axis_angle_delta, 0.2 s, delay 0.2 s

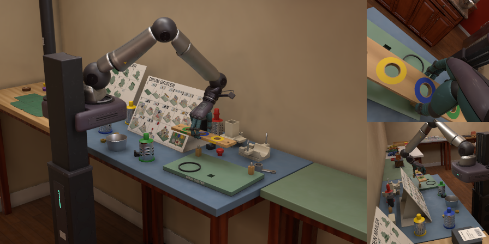R 361 -323 1017, 0 0 -100, -100 -2 0, 58, tips 15 8 124, 24 80 125, 6 81 125, -10 43 56, -22 42 51. Base. Camera -1103 -1706 1759, 66 68 -32, 72 -70 0

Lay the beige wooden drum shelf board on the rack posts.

position: 1.4 -9.5 -1.6; rotation: -0.21 -0.24 0.95 1.2; gripper: 4.3; thumb: 0.3 3.3 -0.6; index: -0.1 -1.8 -0.3; middle: -0.1 -1.7 -0.4; ring: 0.0 -0.1 0.0; little: 0.1 -0.1 0.1
